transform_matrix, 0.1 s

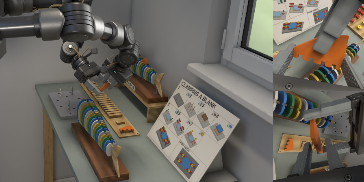R 549 76 283, -34 51 -79, -71 41 57, 26. L 532 84 257, 71 -41 -58, -50 -87 0, 83. Base. Camera 544 -1387 835, 8 93 -37, 100 -6 7
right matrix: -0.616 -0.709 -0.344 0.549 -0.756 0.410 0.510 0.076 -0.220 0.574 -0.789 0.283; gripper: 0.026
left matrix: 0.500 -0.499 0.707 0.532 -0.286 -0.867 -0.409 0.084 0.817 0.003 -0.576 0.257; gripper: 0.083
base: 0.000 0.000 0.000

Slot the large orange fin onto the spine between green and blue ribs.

right matrix: -0.616 -0.709 -0.343 0.548 -0.756 0.410 0.510 0.077 -0.221 0.574 -0.789 0.281
left matrix: 0.500 -0.499 0.708 0.532 -0.285 -0.867 -0.409 0.084 0.818 0.003 -0.576 0.257; gripper: 0.077
